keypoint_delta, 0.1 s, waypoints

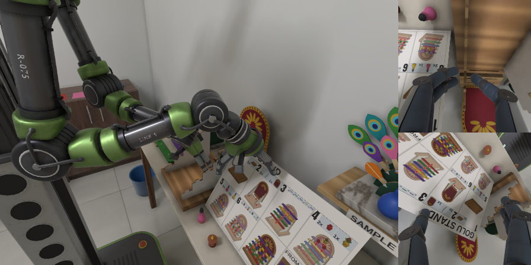R 127 389 452, 18 94 28, -97 11 24, 126, tips 0 -75 146, 12 74 147, -12 74 147. L 16 496 615, 39 90 18, -41 -1 91, 21, tips 0 19 145, 12 -19 146, -12 -19 146. Base. Camera 666, 0 51 86, 100 1 0

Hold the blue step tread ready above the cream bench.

R501498500499501500499501500t500500500i500500500m500500500 L518475527514504469491503472t500500500i500501500m500500500 B500500500
